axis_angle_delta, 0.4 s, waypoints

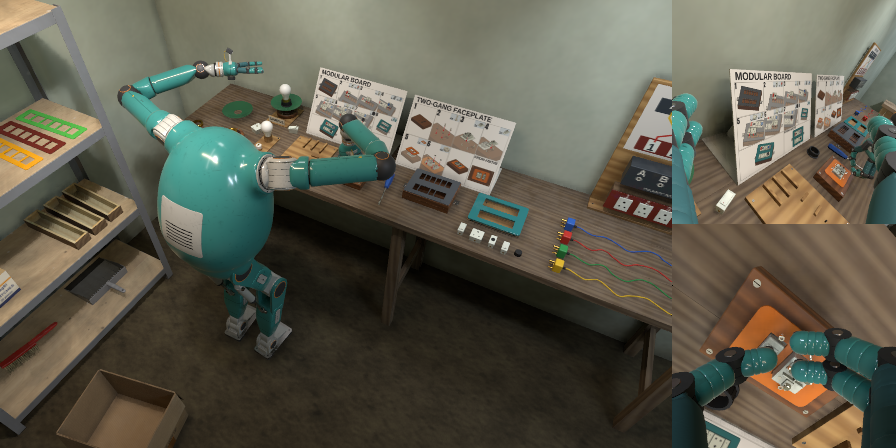R 447 -278 893, 6 -3 -100, -70 71 -6, 8, tips 0 -13 129, 12 12 130, -12 12 130. L 533 213 1163, 64 -76 -7, -70 -62 35, 126, tips 0 75 145, 12 -74 147, -12 -74 147. Base. Camera -862 -991 2171, 58 35 -73, 51 -86 0

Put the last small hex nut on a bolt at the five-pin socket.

right position: -1.9 15.3 1.4; rotation: 0.47 -0.88 0.11 12.7; gripper: 1.3; thumb: 0.0 -0.2 -0.1; index: 0.0 0.2 0.0; middle: 0.0 0.2 0.0
left position: 0.0 0.0 0.0; thumb: 0.0 0.0 0.1; index: 0.0 0.0 0.0; middle: 0.0 0.0 0.0
base: 0.0 0.0 0.0
